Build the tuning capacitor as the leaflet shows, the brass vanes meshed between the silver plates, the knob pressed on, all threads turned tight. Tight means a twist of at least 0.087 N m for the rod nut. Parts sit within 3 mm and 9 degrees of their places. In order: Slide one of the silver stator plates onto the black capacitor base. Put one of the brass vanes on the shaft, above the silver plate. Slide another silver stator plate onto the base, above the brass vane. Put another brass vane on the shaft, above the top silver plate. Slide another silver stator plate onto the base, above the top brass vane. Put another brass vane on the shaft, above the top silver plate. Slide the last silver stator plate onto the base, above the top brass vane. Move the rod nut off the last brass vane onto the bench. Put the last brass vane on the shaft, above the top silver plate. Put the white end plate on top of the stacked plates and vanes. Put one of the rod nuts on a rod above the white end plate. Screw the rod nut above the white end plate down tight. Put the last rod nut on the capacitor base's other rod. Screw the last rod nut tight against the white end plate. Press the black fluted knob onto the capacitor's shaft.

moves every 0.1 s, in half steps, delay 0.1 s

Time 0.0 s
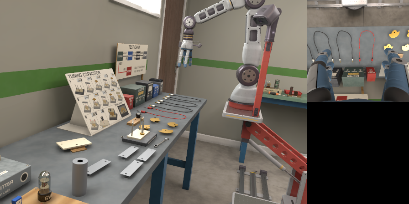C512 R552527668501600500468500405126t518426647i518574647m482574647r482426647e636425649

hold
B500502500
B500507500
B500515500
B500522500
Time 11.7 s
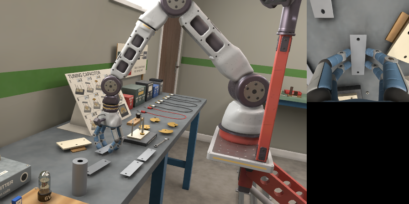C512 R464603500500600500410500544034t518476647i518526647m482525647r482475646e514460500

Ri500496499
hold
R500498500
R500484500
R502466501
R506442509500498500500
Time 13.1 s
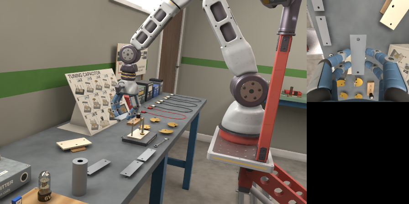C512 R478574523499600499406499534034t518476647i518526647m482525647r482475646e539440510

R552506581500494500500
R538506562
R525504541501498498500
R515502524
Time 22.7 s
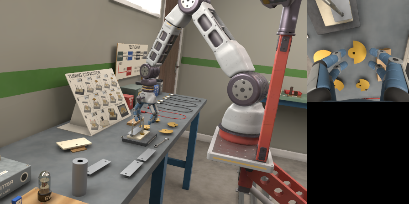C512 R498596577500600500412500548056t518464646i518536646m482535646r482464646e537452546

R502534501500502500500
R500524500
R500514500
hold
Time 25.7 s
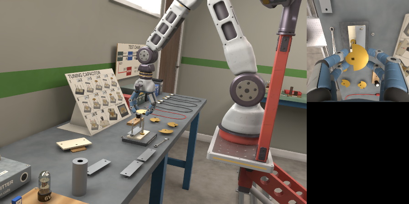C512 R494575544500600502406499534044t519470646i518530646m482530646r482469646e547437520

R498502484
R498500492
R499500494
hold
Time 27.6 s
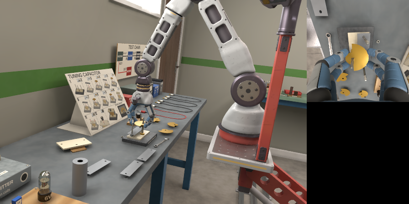C512 R493589539502600504406500533044t519470646i518530646m482530646r482469646e537443521

R500526500t500501500i500499500m500499500
R500512500r500501500
Rt500499500i500501500m500501500r500499500
hold
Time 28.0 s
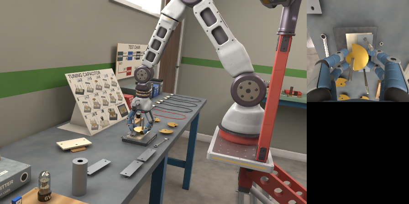C512 R493594539501600504406500533044t519470647i518530646m482530647r482469647e532446523

Rt500499500i500502500m500501500r500499500
Rt500499500m500502500r500498500
Rt500497500i500504500m500504500r500496500
Rt500495500i500507500m500505500r500495500
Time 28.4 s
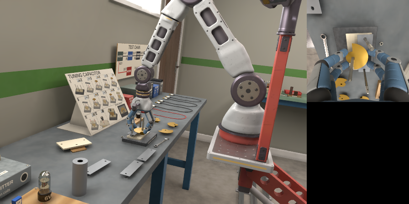C512 R493594539501600504406500533046t519469647i518531646m482531647r482468647e532446523

Ri500508501
Ri500505501
Ri500503501
Ri500499500
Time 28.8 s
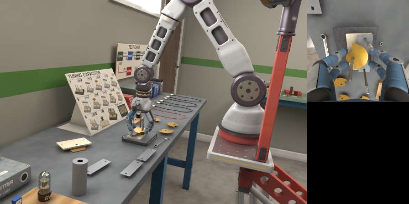C512 R493594539501600504406500533058t519464647i518538647m482536647r482464647e532446523

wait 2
R500486500
R500466500i500499500
R500436500
R500416500499500502500
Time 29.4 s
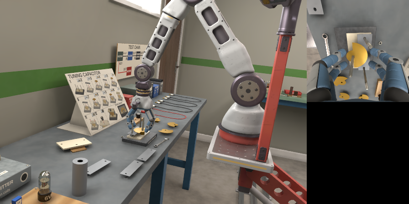C512 R493591539501600504406500533057t519464647i518537647m482536647r482464647e535445522

R502414497
R502428489497500501500t500502500i500498500m500498500r500502500
R505456467t500505500i500495500m500496500r500505500
R510482442t500501500i500499500m500499500r500501500
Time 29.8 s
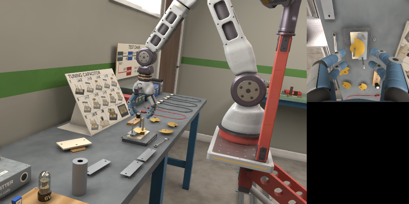C512 R493575538500600503406499533057t519464647i518537647m482536647r482464647e548436517

R515502416498502499500t500510498i500485497m500485497r500515497
R519508400t500501500i500499500m500499500r500501500
R520518395497502501500t500506499i500492499m500492499r500508499
R520526395497504501500t500497501i500504501m500505501r500496501
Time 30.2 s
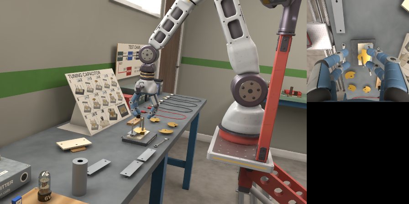C512 R497573522501600502406500534040t519471646i518527645m482527645r482473645e551434510

R517544403497504501500m500503501r500497501
R515558414497502501500
R513564427497502501500
R511558440497502501500
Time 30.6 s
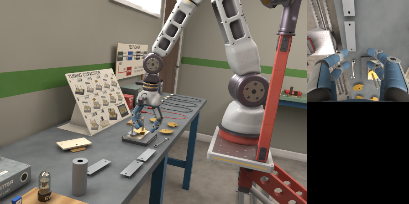C512 R501582502500600501407500536046t519469647i518530646m482531647r482469647e546436501

R509544458497502501500
R505528472
R502516482
R502510489
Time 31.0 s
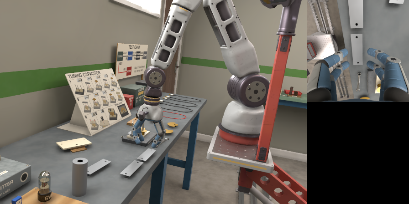C512 R503591492500600500407500537046t519469647i518531646m482531647r482469647e538440496

R501506496
R499504497
hold
hold
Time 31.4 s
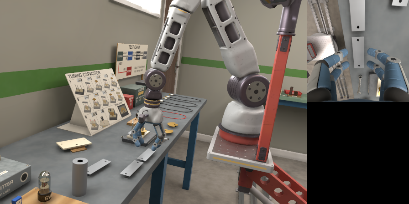C512 R503593490500600500407500537046t519469647i518531646m482531647r482469647e537441495

R500500500
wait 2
R501514506
R502528511500498500500
R501536513
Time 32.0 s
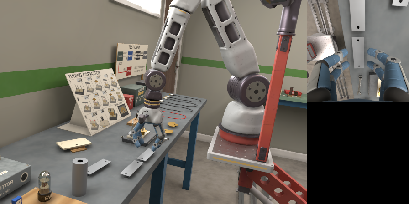C512 R503594491500600500407500537046t519469647i518531646m482531647r482469647e536442495

R501536510
R501534506
R501526503
R500514500
